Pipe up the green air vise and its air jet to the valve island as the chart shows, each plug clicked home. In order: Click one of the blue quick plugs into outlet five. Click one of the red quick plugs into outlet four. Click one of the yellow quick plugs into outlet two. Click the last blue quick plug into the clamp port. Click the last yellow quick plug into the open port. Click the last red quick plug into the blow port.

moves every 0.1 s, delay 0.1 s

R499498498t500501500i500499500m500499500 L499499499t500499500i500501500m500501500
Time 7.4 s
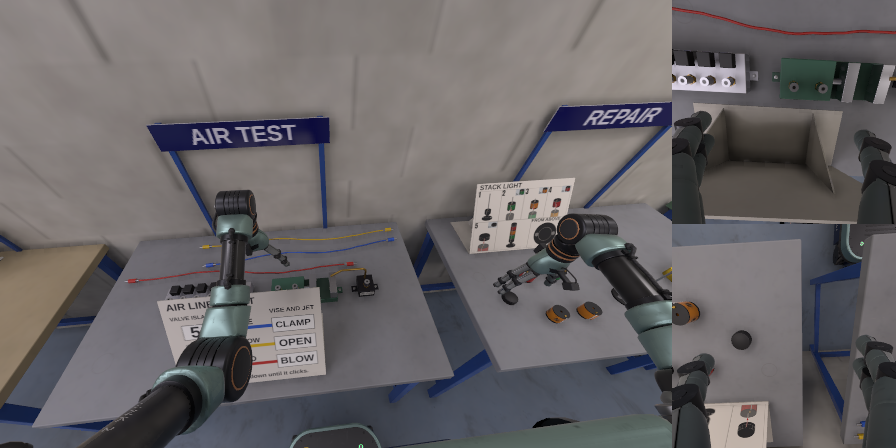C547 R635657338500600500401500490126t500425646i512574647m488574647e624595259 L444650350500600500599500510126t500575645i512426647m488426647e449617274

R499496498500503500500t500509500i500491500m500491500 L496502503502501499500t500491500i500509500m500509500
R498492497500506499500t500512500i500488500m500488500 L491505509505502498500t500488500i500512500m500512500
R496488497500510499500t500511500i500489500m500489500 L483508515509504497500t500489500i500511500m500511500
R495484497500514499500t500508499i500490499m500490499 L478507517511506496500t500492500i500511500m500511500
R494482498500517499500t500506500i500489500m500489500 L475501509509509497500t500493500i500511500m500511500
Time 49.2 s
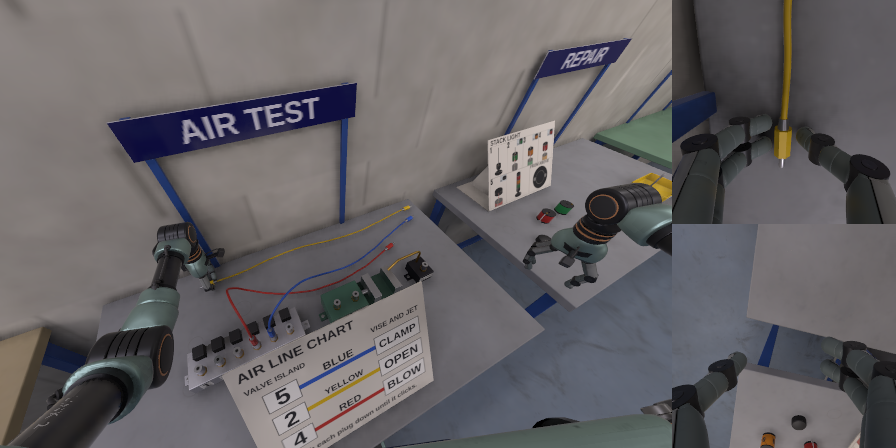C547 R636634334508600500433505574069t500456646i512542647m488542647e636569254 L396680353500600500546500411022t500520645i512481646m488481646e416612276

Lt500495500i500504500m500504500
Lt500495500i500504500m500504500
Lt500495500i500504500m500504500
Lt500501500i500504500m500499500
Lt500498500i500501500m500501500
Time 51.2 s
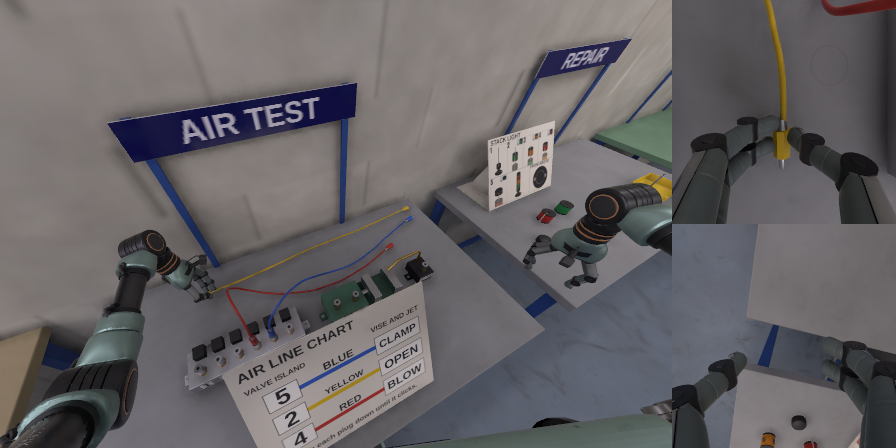C547 R637634334508600500433505574069t500456646i512542647m488542647e636569254 L403672337540592498532484407007t500511644i512488646m488486647e403616261

L508493474501505481500
L508492476501505480500
L507491477502504480500
L506489479503503480500
L505487480505501480500
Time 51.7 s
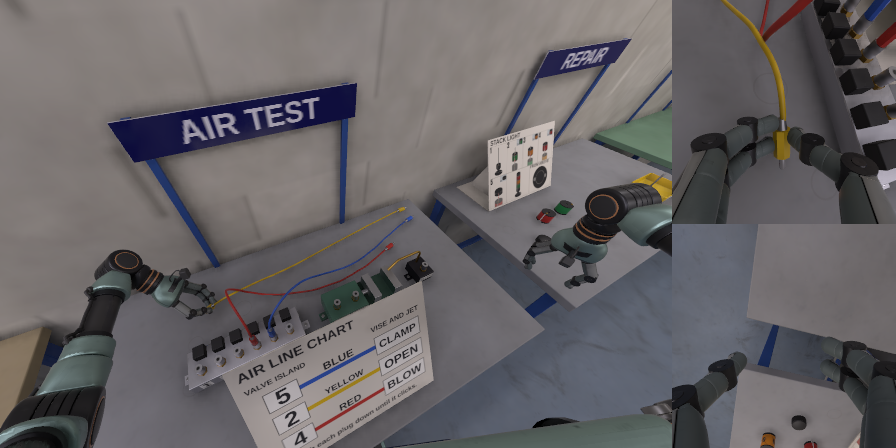C547 R637634334508600500433505574069t500456646i512542647m488542647e636569254 L408668324568573496517479404007t500511644i512488646m488486647e396615252

L506485481506499481500
L506483480507497481500
L506482480508496482500
L507482479509496482500
L509482476509495482500
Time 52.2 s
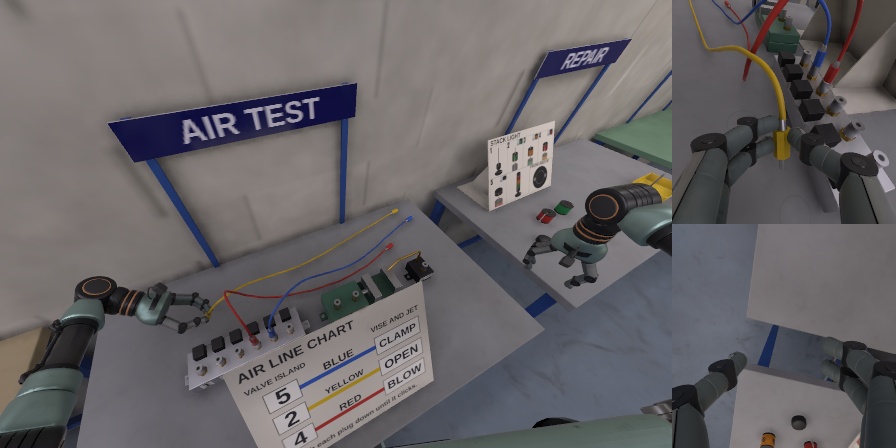C547 R637634334508600500433505574069t500456646i512542647m488542647e636569254 L412659315588546506514486402007t500511644i512487646m488486647e390614237

L512484473509495483500
L514486470510495483500
L517487467510494483500
L518488466509492484500
L516494468507492486500
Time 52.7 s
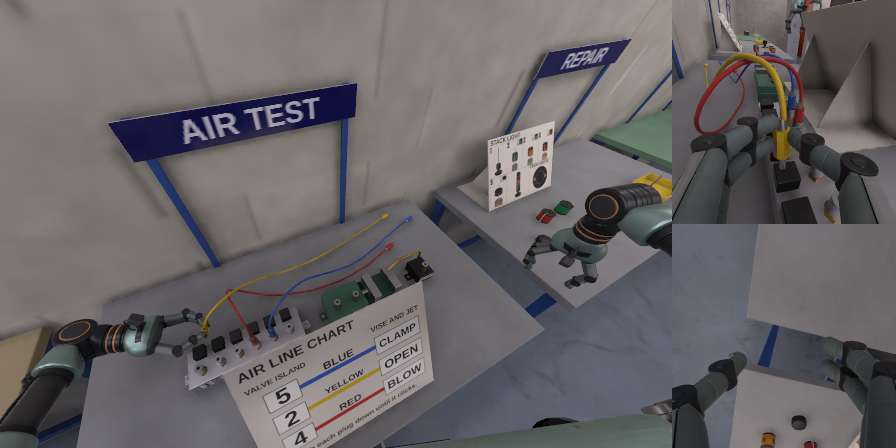C547 R637634334508600500433505574069t500456646i512542647m488542647e636570254 L420651300596516521522498402007t500511644i512488646m488486647e386611215

L513501473505492488500
L508510483503495492500
L504516492501498496500
L502512498
L500504499
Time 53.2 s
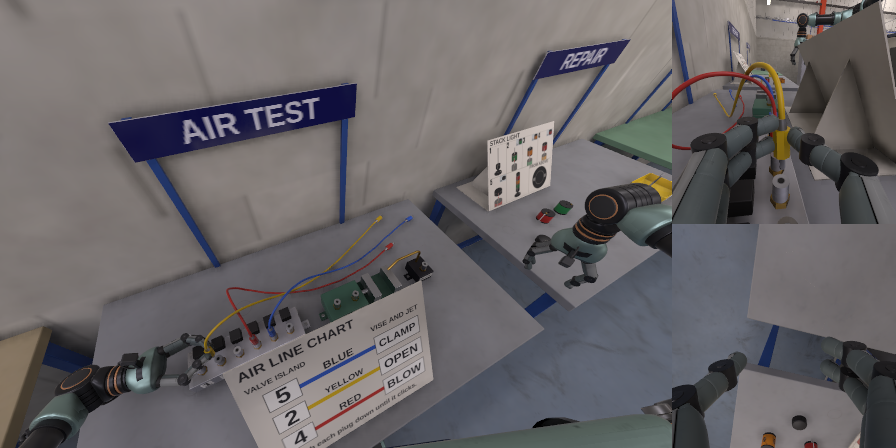C547 R636634334508600500433505574069t500456646i512542647m488542647e636570254 L425654291595500532532500405007t500511644i512487646m488486647e390613208

hold
hold
hold
hold
hold
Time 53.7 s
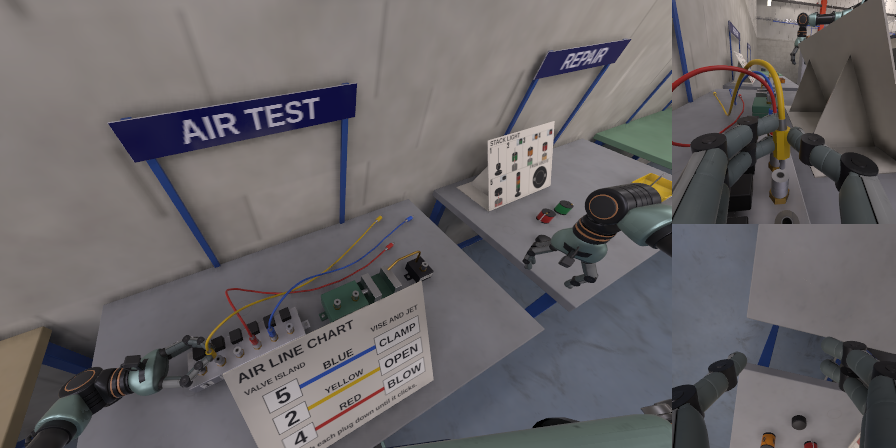C547 R637634334508600500433505574069t500456646i512542647m488542647e636570254 L425655291595500531531500405007t500511644i512487646m488486647e390613208

L500500499501500500500
L500501499502500500500
L501502499504500500500
L501503499505500501500
L501504499504500501500
L500504499
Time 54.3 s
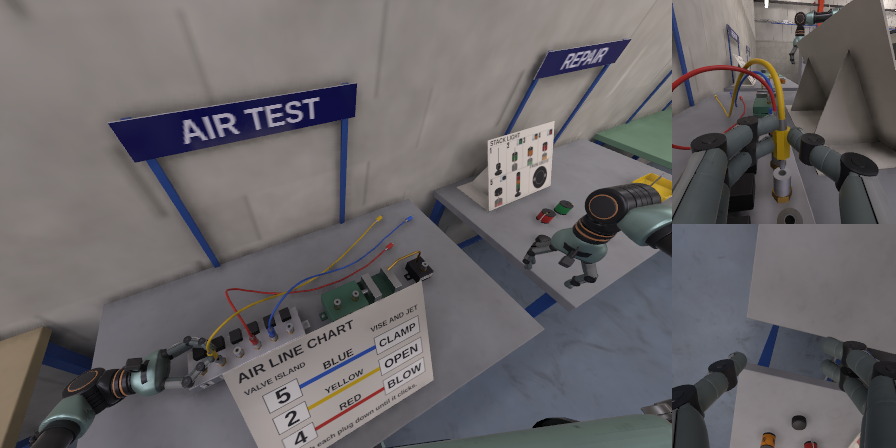C547 R636634334508600500433505574069t500456646i512542647m488542647e636570254 L425656291595499531531505405007t500511644i512487646m488486647e392614209

L500505499501500500500
L499505499
L499505499
L499505499
L499506499
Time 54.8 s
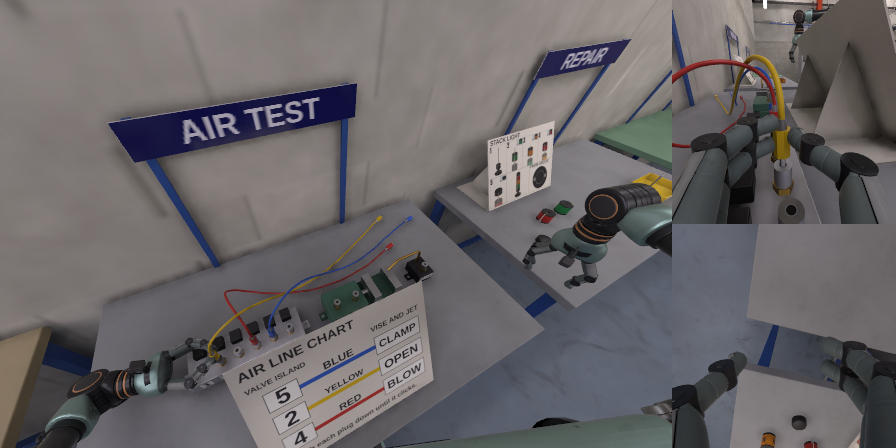C547 R636634334508600500433505574069t500456646i512542647m488542647e636570254 L425659291595499531531506405007t500511644i512487646m488486647e393616211

L499506499
L499507499500500501500
L499507499
L499508499
L499509499499500502500
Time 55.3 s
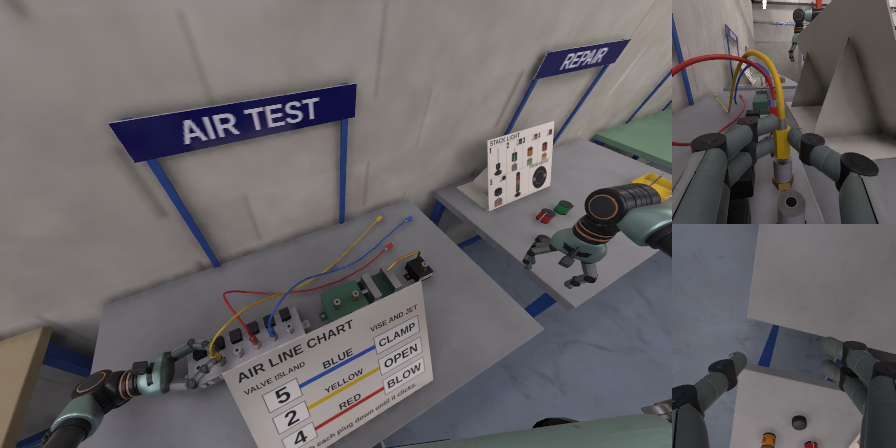C547 R636634334508600501433505574069t500456646i512542647m488542647e636570255 L425661291595499531531507405007t500511644i512487646m488486647e394618213

L499511499
L499511499499500502500
L499512499
L499514499498499503500
L499500501500500500500
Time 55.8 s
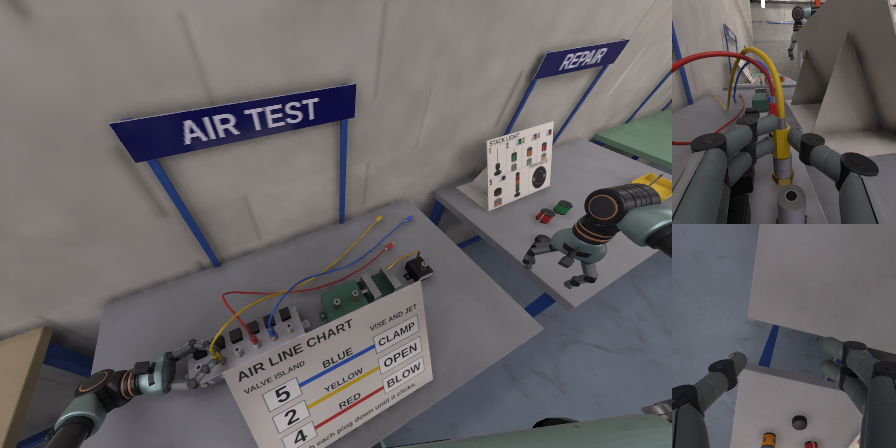C546 R636634334508600501433505574069t500456646i512542647m488542647e636570255 L425662292595499531531508405007t500511644i512487646m488486647e395618214

hold
L499501501
hold
hold
hold
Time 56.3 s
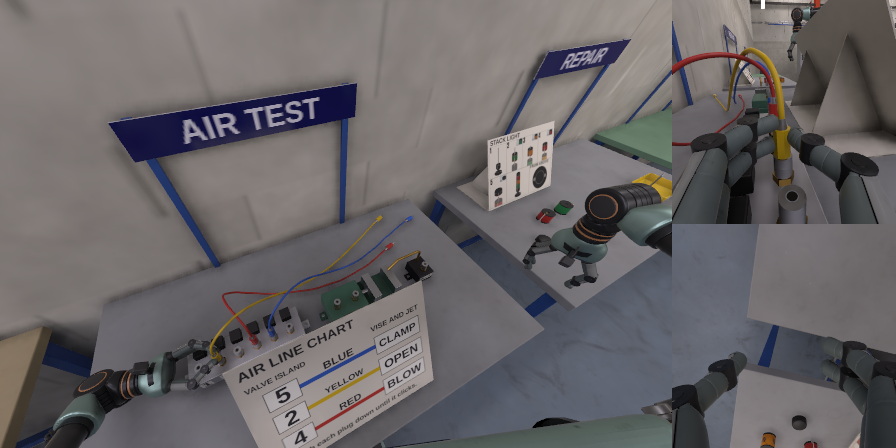C547 R636633334508600501433505574069t500456646i512542647m488542647e636570255 L425662291595499530530508405007t500511644i512487646m488486647e395618213

L499498500
L499496500
hold
L500496501
hold
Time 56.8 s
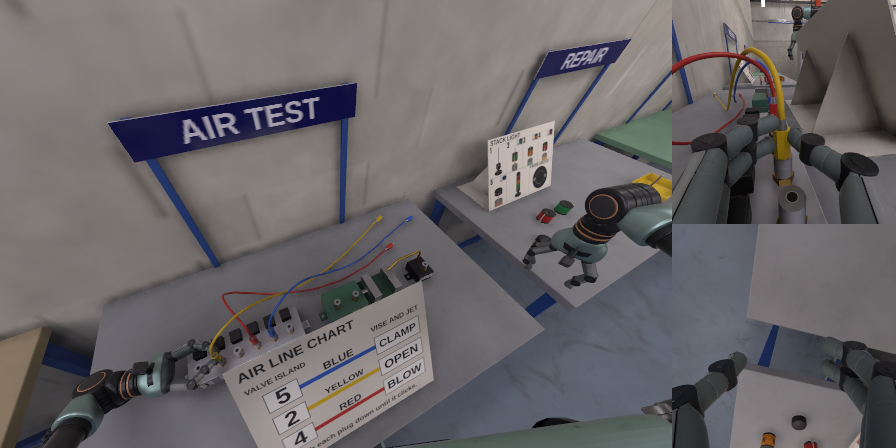C547 R637633334508600500433505574069t500456646i512542647m488542647e636570254 L425662291595500530530507405007t500511644i512487646m488486647e395617212

hold
R497506502501503501500t500504500i500496500m500496500 L499498500
R494514506502507502500t500511500i500488500m500488500 L499499500t500481489i500516492m500517492
R490521510502511503500t500511500i500488500m500488500 Lt500498498i500502498m500503498
R487524512502513503500t500512500i500488500m500488500 L498498500t500510501i500492500m500494500
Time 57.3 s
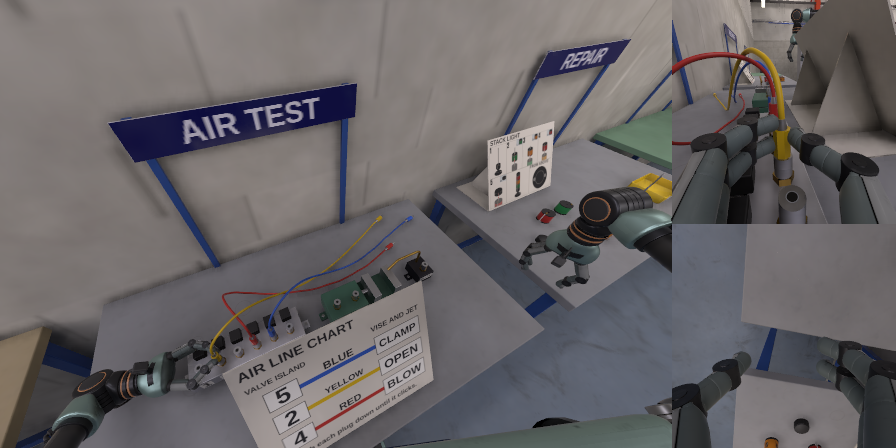C547 R634639337506600502440502580052t500465646i512533647m488533647e632581256 L425662291595499530530507405009t500512644i512487646m488486647e395618213

R486524514502513502500t500512500i500488500m500488500 L490496497t500512501i500490501m500492500
R486522513501512502500t500509498i500493499m500493499 L481492494t500511501i500490501m500491500
R489518511501510501500t500503500i500497500m500497500 L474486491t500505501i500495501m500496501
R492513508501508501500t500507498i500494499m500494499 L471478489t500501500i500499500m500499500
R495507503t500516495i500488497m500488497 L469471488t500499500
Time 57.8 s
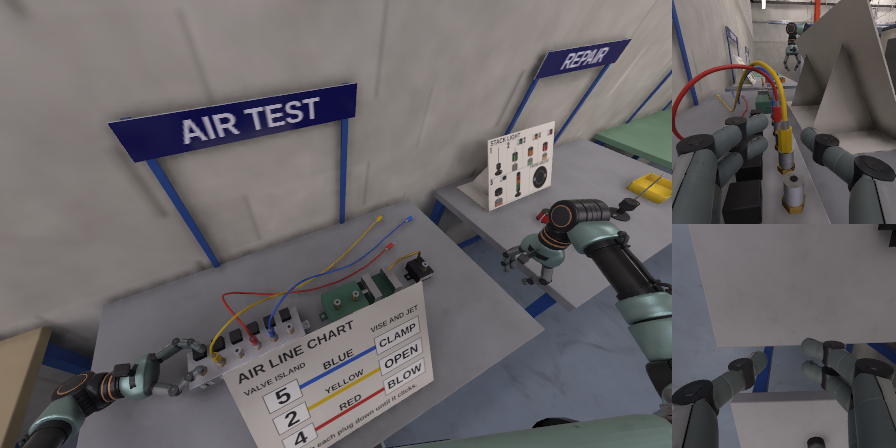C547 R628650343502600502457499590030t500476645i512523647m488523647e623597262 L415656288595500530530508405030t500524646i512477647m488477647e388611211

R498501500500501500500t500504499i500497499m500497499 L468467488
Rt500495502i500503501m500503501 L470469489
L475474491
R500500499 L481479493
L486484495
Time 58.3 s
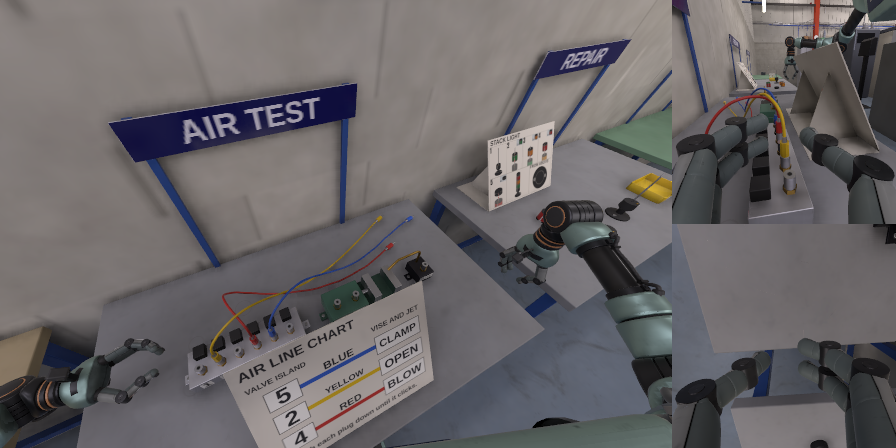C547 R628650343502600502458499591027t500478645i512521647m488521647e622598263 L401642284595500530530508405028t500523645i512478647m488478646e375596208

L492491497
L498497498
hold
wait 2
L500499499
R501499500
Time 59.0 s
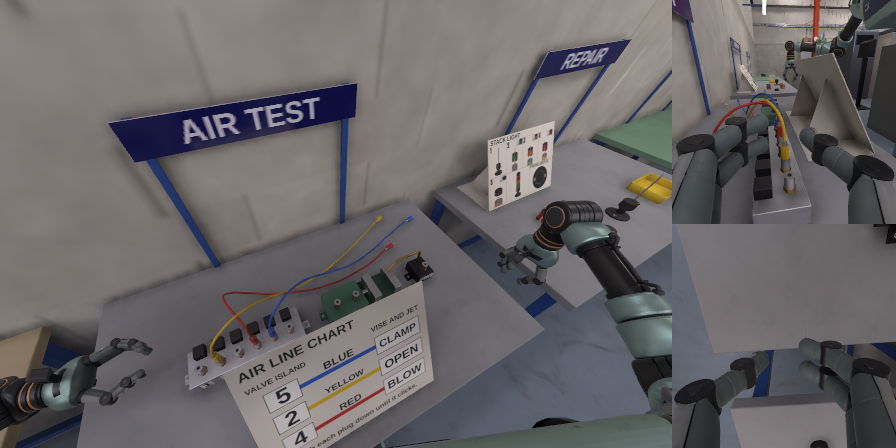C547 R628651343502600502458499591028t500477646i512522647m488522647e622598263 L399639283595499530530508405028t500523645i512478647m488478646e374593208

hold
R501500500
hold
hold
hold
B501498503
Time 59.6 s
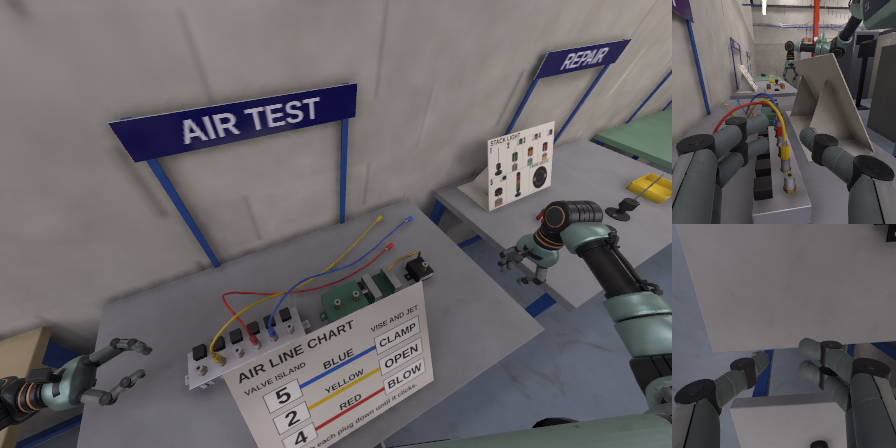C547 R628651344502600502458499591028t500477646i512522647m488522647e621598263 L399639283595499530530508405028t500523645i512478647m488478646e374593208

B503491513
B507481528
B511472542
R504502501 B514464554
B517458564
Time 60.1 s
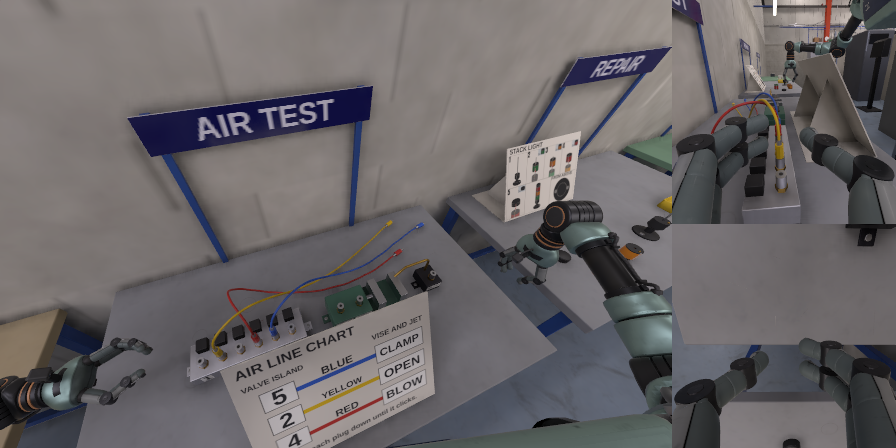C547 R629650344502600503458499591028t500477646i512522647m488522647e622598264 L399639283595499530530508405028t500523645i512478647m488478646e374593209

B519454570
B520452573
B521451575
B520454571
B518457566
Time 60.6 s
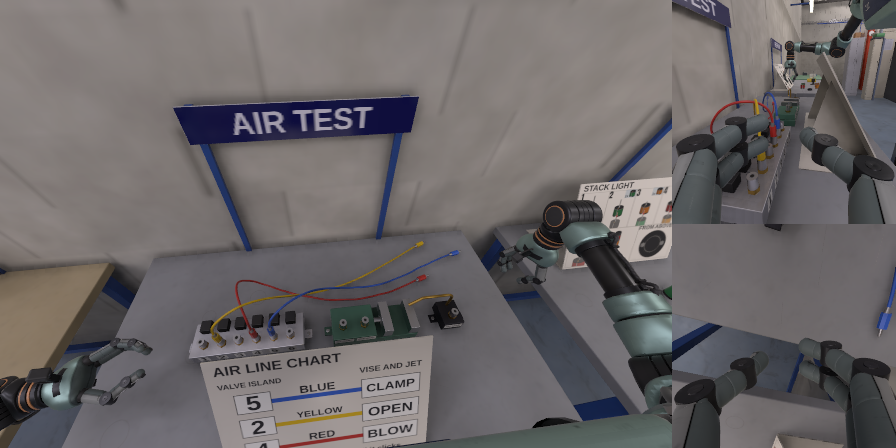C547 R628651344502600502458499591028t500477646i512522647m488522647e621598264 L399639283595499530530508405028t500523645i512478647m488478646e373593209

B514464555
B512471545
B508479532
B504490516
hold
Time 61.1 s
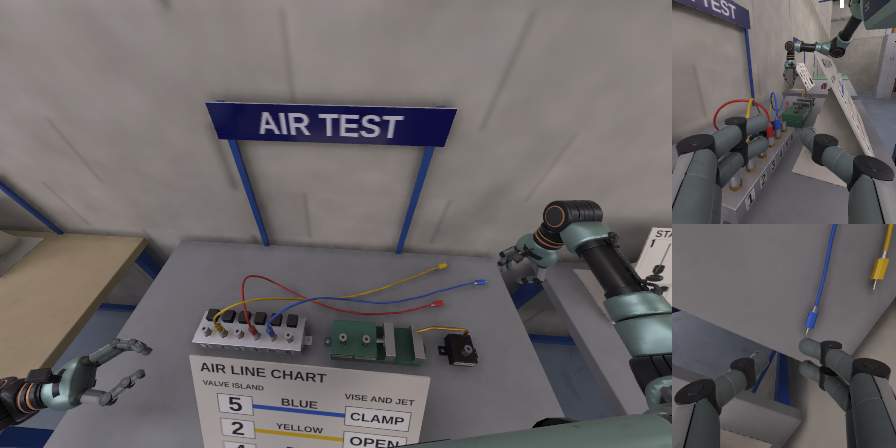C547 R627651343502600502458499591028t500477646i512522647m488522647e620598263 L398639282595500531530508405028t500523645i512478647m488478646e373593207

hold
hold
hold
hold
hold
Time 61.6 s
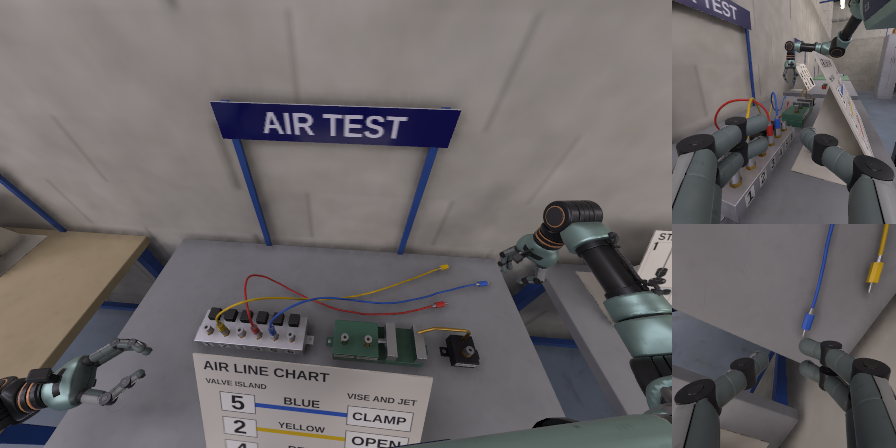C547 R628651344502600502458499591028t500477646i512522647m488522647e622598263 L399639283595499530530508405028t500523645i512478647m488478646e374593208

hold
hold
R499500499
R497505502500503500500
R495512505500506501500
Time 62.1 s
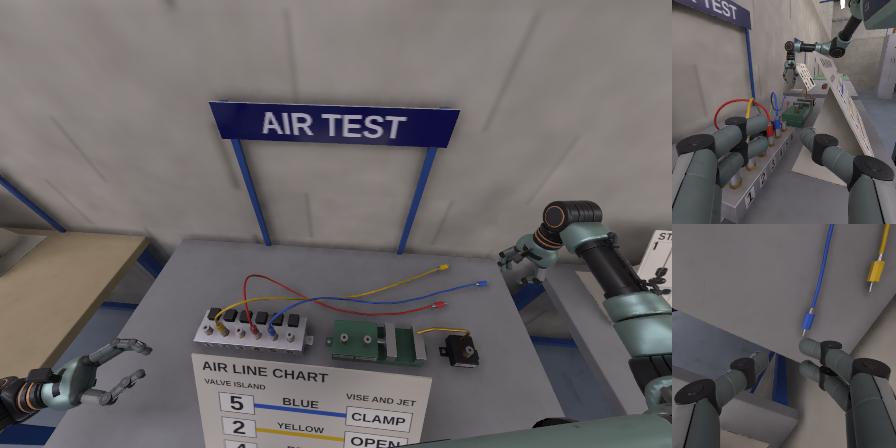C547 R628652344502600502459499591028t500477646i512522647m488522647e621599264 L399639283595499530530508405028t500523645i512478647m488478646e374593208

R493519508500509501500
R492523511499511501500
R490526513499513501500
R489528513499514501500
R490526511500512500500
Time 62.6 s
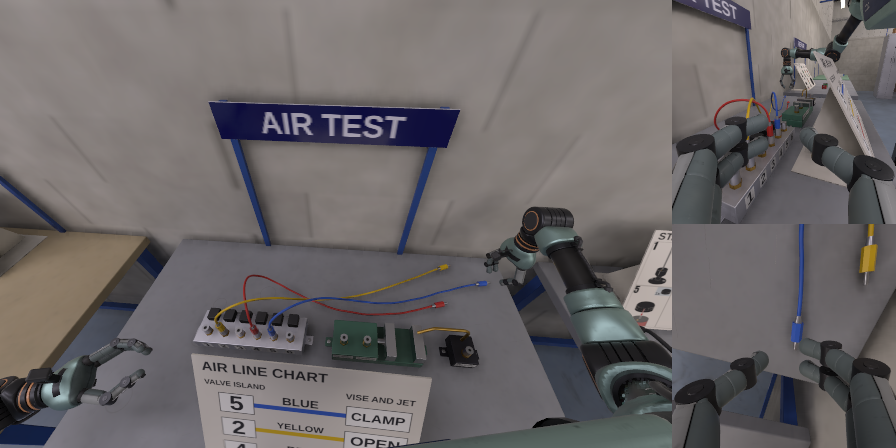C547 R623664350500600500479500598028t500477646i512522647m488522647e610607272 L399639283595499530530508405028t500523645i512478647m488478646e374593208

R492523508500509500500
R496520503
R498517501500502500500
R500510499
hold
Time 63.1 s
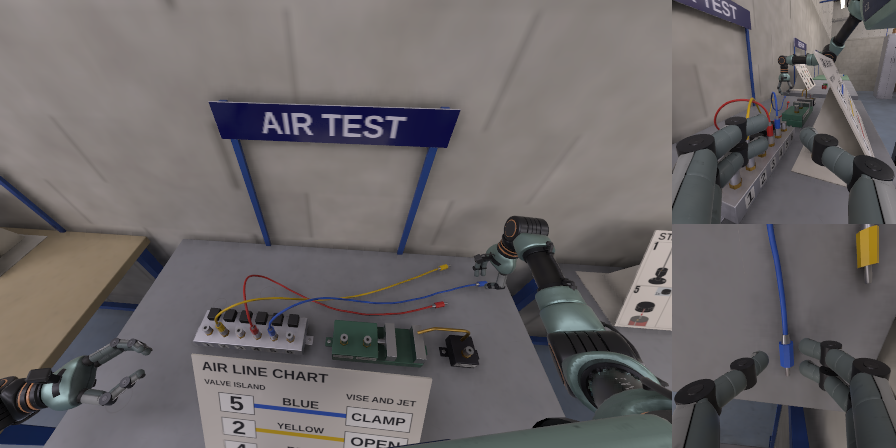C547 R620674353500600499488501599028t500477646i512522647m488522647e603610275 L399639283595499530530508405028t500523645i512478647m488478646e374593208

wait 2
Rt500501500
R500501500t500506498i500496499m500496499
R501504500t500503500i500497500m500497500
R501505501501499500500t500507498i500494499m500494499
R500505501t500499500i500501500m500501500
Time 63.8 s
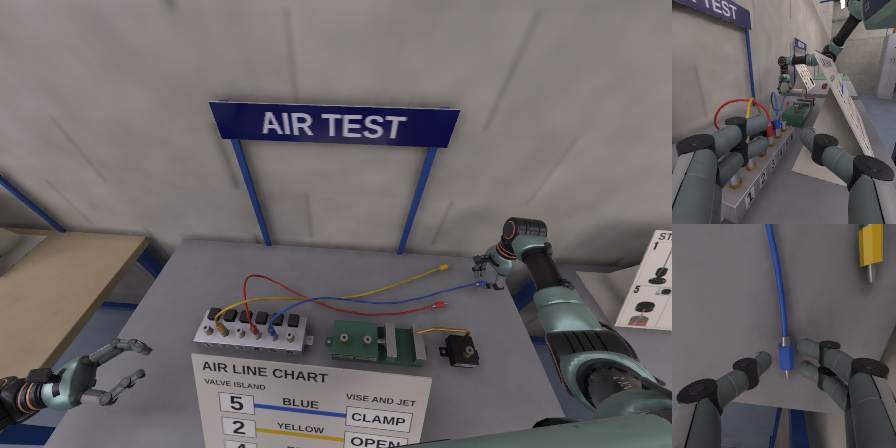C547 R621676353500600500488500599021t500481645i512519646m488519646e603610276 L399639283595499530530508405028t500523645i512478647m488478646e374593208

R500505500t500498500i500501500m500501500
R500505499t500497501
R500505499
R500505499
R500504499
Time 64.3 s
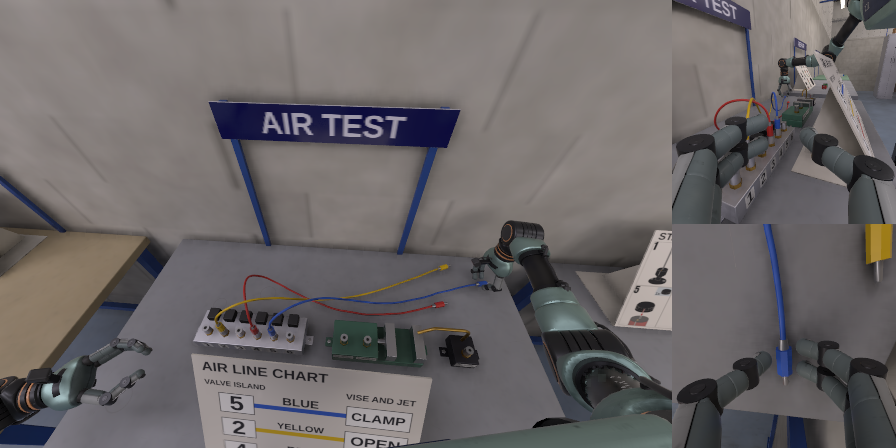C547 R621679353500600500487500599022t500480645i512519646m488519646e602611276 L399639283595499530530508405028t500523645i512478647m488478646e374593208

R500503499
R500503499
R501503499
R501502499
R501502499
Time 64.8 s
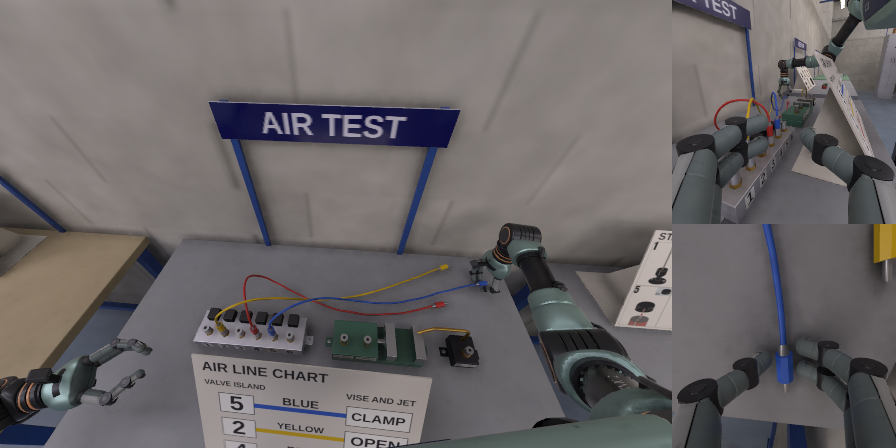C547 R621681353500600500487500599022t500480645i512519646m488519646e601611277 L399639283595499530530508405028t500523645i512478647m488478646e374593208

R500499499
hold
hold
hold
hold
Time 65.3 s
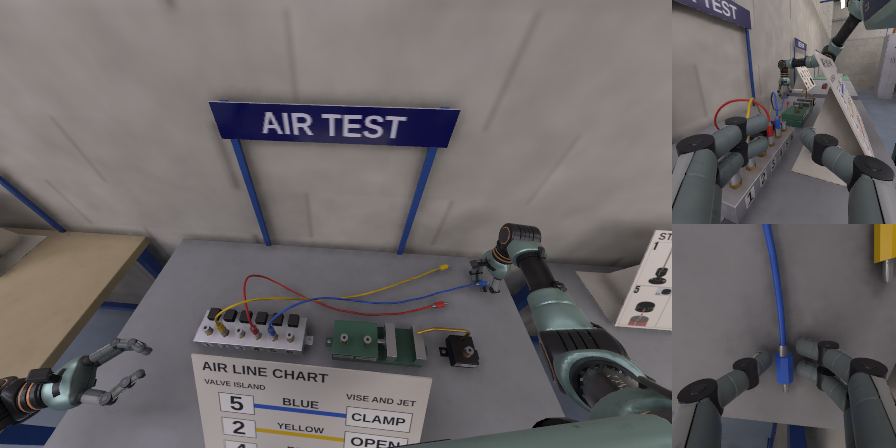C547 R621681353500600500487500599022t500480645i512519646m488519646e601611277 L399639283595499530530508405028t500523645i512478647m488478646e374593208

hold
Rt500504500i500496500m500496500
hold
Rt500504500i500496500m500496500
Rt500504500i500496500m500496500
Rt500504500i500496500m500496500
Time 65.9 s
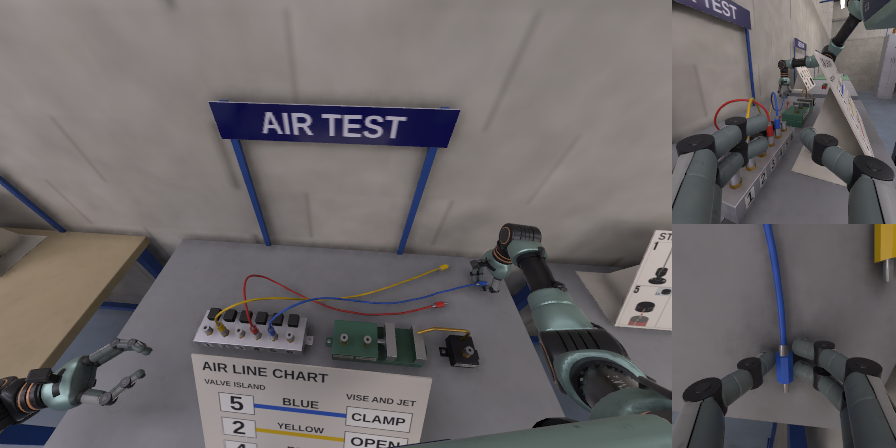C547 R621681353500600500487500599014t500484645i512515646m488515646e601611277 L399639283595499530530508405028t500523645i512478647m488478646e374593208

Rt500499500i500496500m500501500
Ri500496500m500501500
Rt500499500i500498500
Rt500512496i500493497m500490497
Rt500524489i500485493m500482493
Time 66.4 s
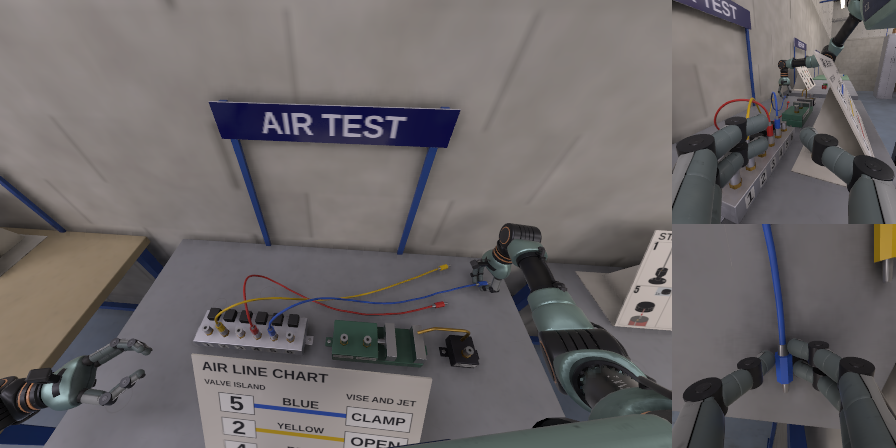C547 R621681353500600500487500599011t500485645i512511646m488515646e601611277 L399639283595499530530508405028t500523645i512478647m488478646e374593208

Rt500530482i500478488m500476488
Rt500529483m500476489
hold
hold
R500488499
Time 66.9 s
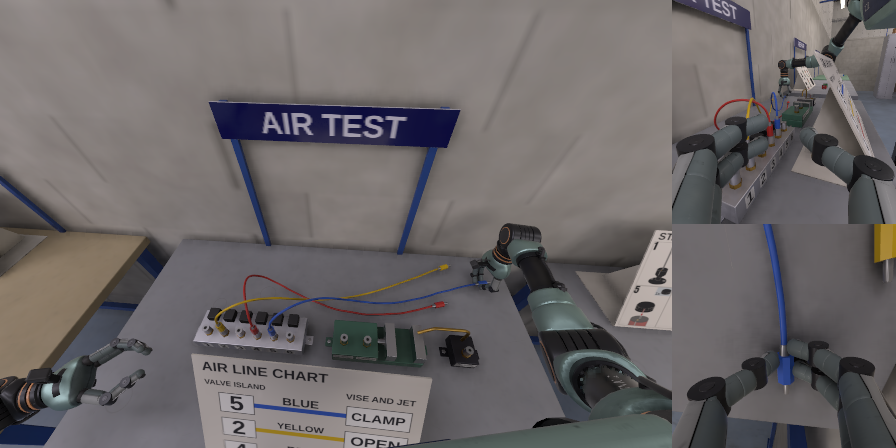C547 R621681353500600500487500599008t500488644i512511646m488514646e601611277 L399639283595499530530508405028t500523645i512478647m488478646e374593208

R497477499500500502500
R486474496500501507500
R473478492501502512500
R463484488500503516500
R457488485500503518500
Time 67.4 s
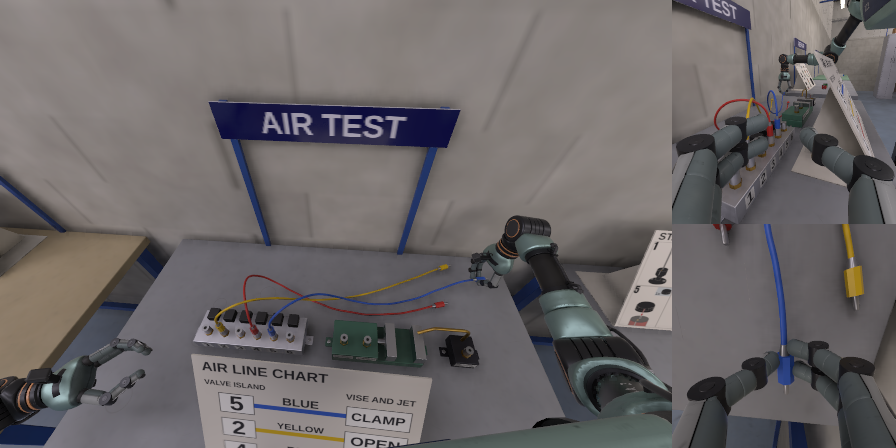C547 R610670351485599501490497599007t500488644i512511646m488514646e606610271 L399639283595499530530508405028t500523645i512478647m488478646e374593208

R454490483500503519500
R453490481500503520500
R453489479500504520500
R453488478500504520500
R452488477501504520500
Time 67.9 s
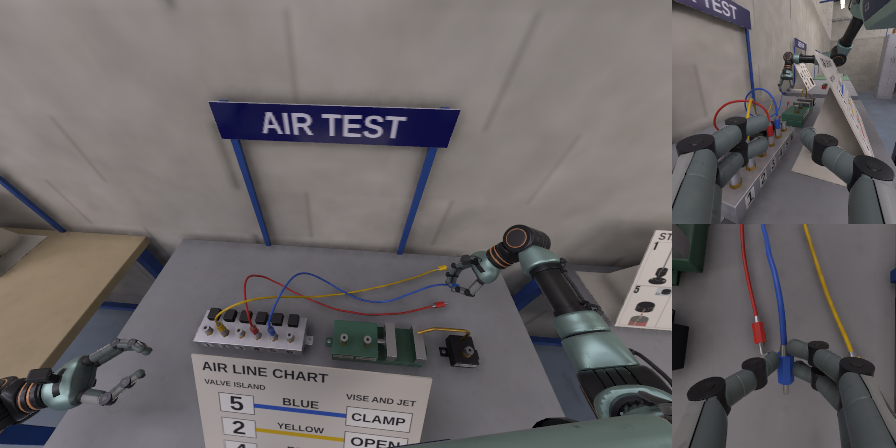C547 R584664341453588503497495600007t500488644i512511646m488514646e611612259 L399639283595499530530508405028t500523645i512478647m488478646e374593208

R453487477502505519500
R453487476503505519500
R453487476503505519500
R453487476503506519500
R454486477503506519500
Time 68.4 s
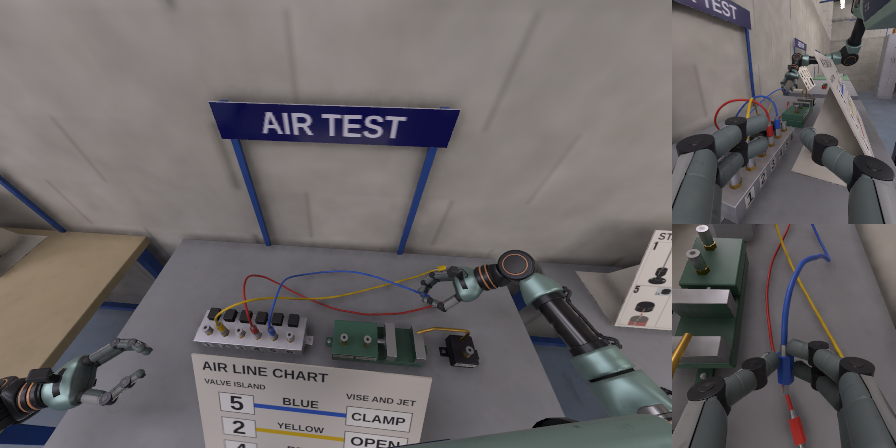C547 R559658329428569512509491599007t500488644i512511646m488514646e615611244 L399639283595499530530508405028t500523645i512478647m488478646e374593208

R455487476503505520500
R457489476503505520500
R457491476503505519500
R457491475502505519500
R457491474501504519500
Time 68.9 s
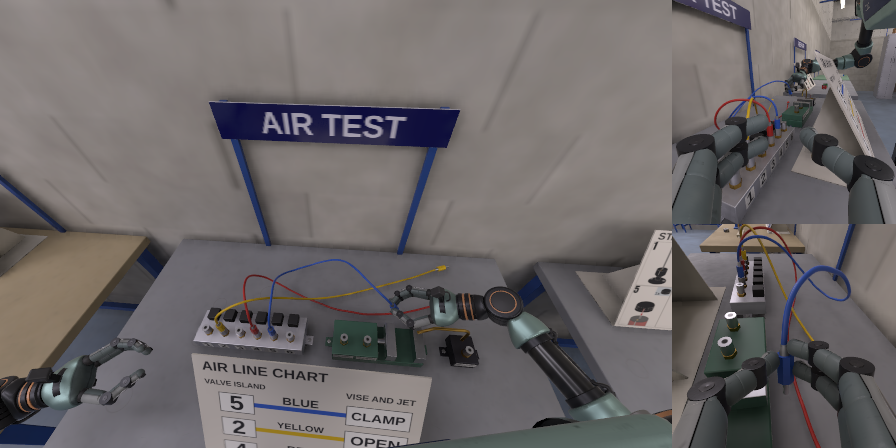C547 R535651317411539523521492597007t500488644i512511646m488514646e608616228 L399639283595499530530508405028t500523645i512478647m488478646e374593208

R458492474501504519500
R458491475501504519500
R459491477502504518500
R463493481502504516500
R472499486501504513500
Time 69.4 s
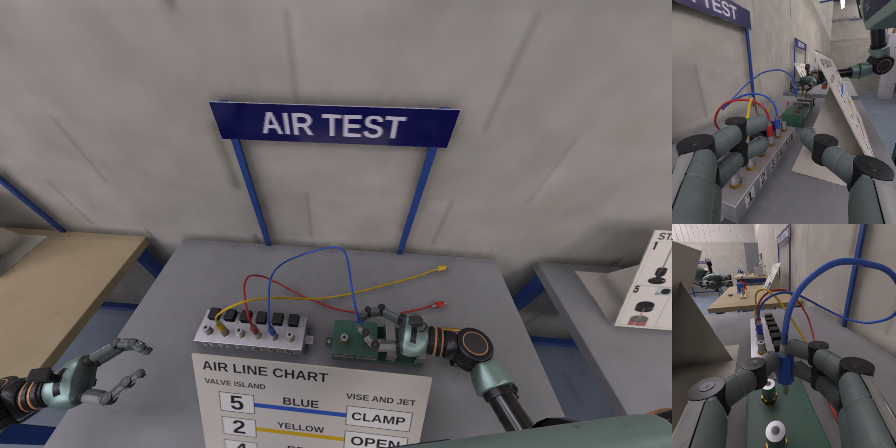C547 R513647305405508531531498595007t500488644i512511646m488514646e582625211 L399639283595499530530508405028t500523645i512478647m488478646e374593209

R483509492501502509500
R493516496501501504500
R499512499
hold
hold
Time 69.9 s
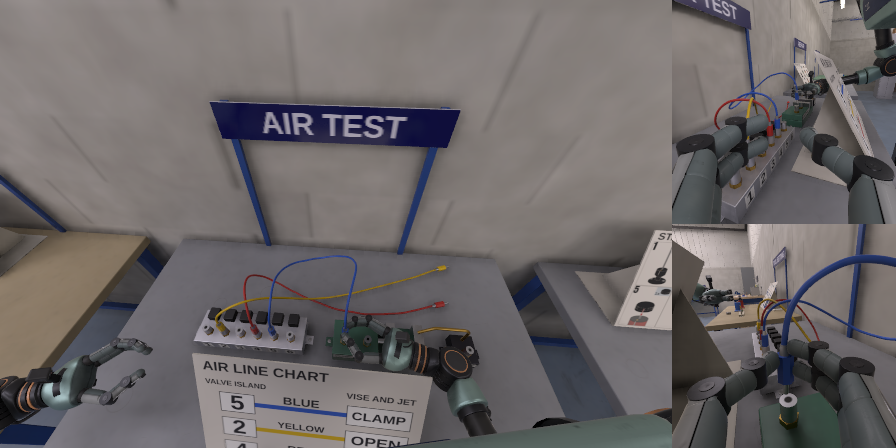C547 R508651303406500534534500594007t500488644i512511646m488514646e573626208 L399639283595499530530508405028t500523645i512478647m488478646e374593208

hold
hold
hold
R502500500
R503500500
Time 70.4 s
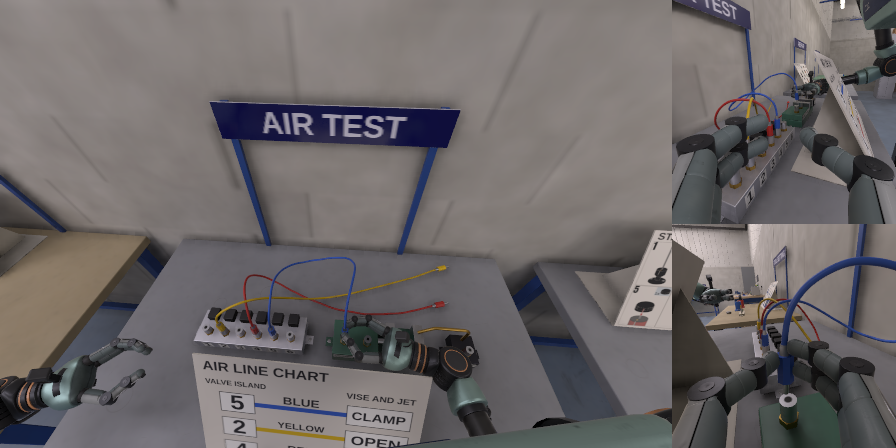C547 R508651303406500533533500594007t500488644i512511646m488514646e573626209 L399639283595499530530508405028t500523645i512478647m488478646e374593209

hold
R501499500
hold
hold
hold
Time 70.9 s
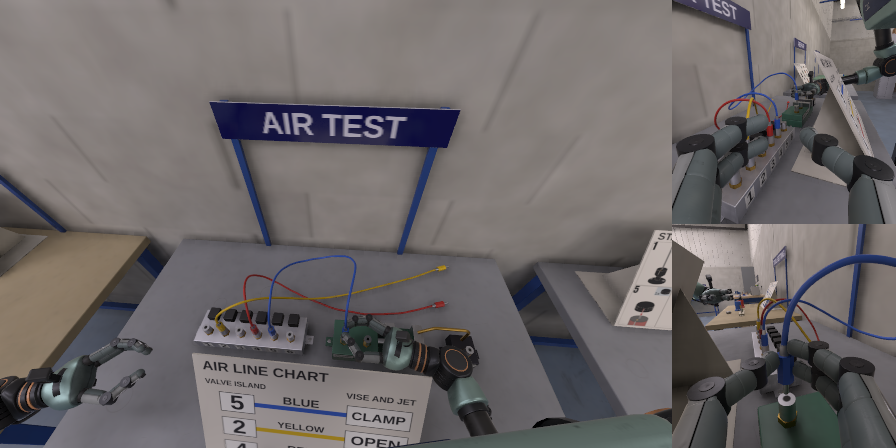C547 R508651303406500533533500594007t500488644i512511646m488514646e573626209 L399639283595499530530508405028t500523645i512478647m488478646e374593209

hold
hold
hold
R501501500501500501500
R500502500
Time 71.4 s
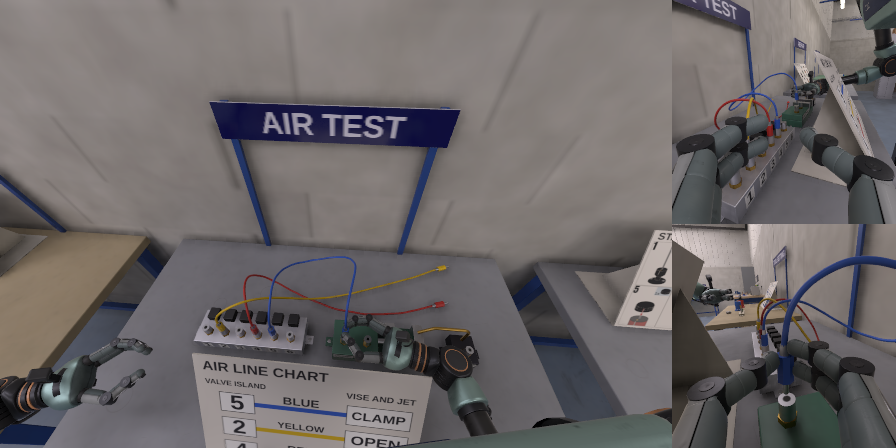C547 R508651303406500533533500594007t500488644i512511646m488514646e573626209 L399639283595499530530508405028t500523645i512478647m488478646e374593209

R499503499502500500500
R499503499502500500500
R500504499
R501504500501500500500
R502505500
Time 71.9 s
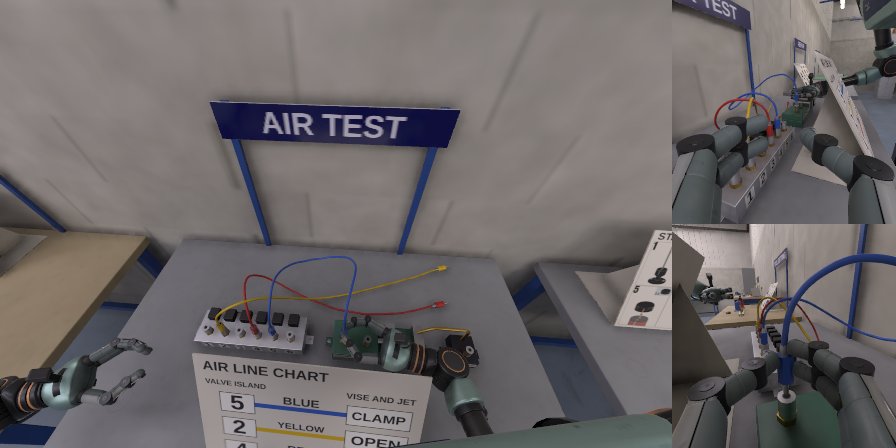C547 R507653303406499534534497594007t500488644i512511646m488514646e572627210 L399639283595499530530508405028t500523645i512478647m488478646e374593209

R502505499
R502505499
R502506499
R502507499
R501508500
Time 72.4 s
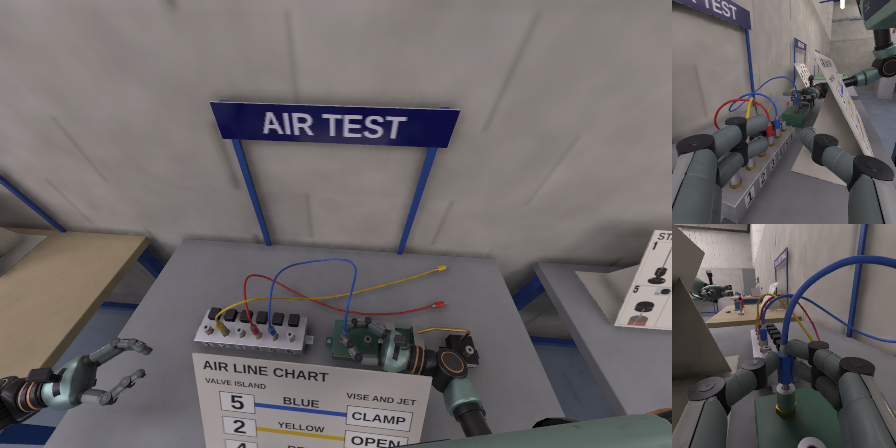C547 R508656303406498533534497594008t500488644i512511646m488514647e572627211 L399639283595499530530508405028t500523645i512478647m488478646e374593209

R501507500
R501508500499500498500
R501510500
R501511500
R501512500499500498500
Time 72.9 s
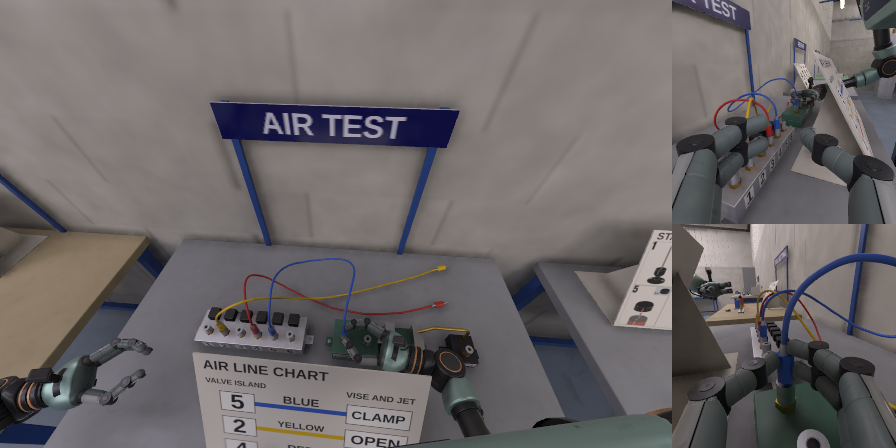C547 R507658304406499533533497594007t500488644i512511646m488514647e571628212 L399639283595499530530508405028t500523645i512478647m488478646e374594209

R501512500
R501514500498500497500
R501516500
R501500502500500500500
R500500502
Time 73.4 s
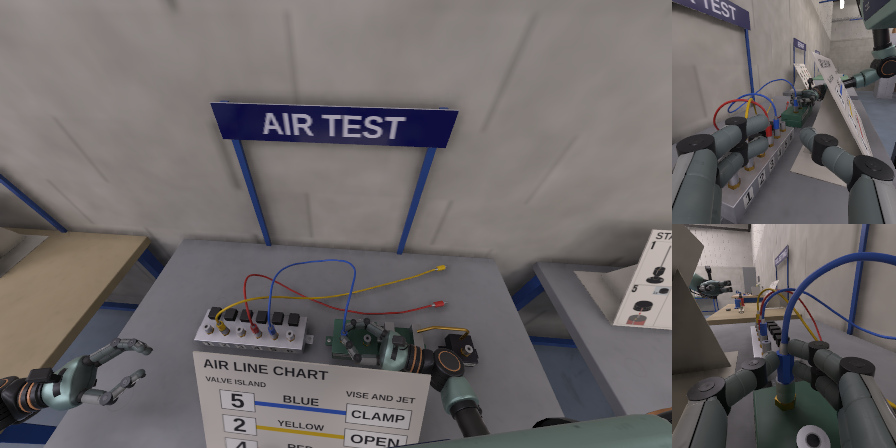C546 R507658304406499533533496594008t500488644i512511646m488514647e571628213 L399639283595499530530508405028t500523645i512478647m488478646e374594210

R500501502
hold
hold
hold
hold
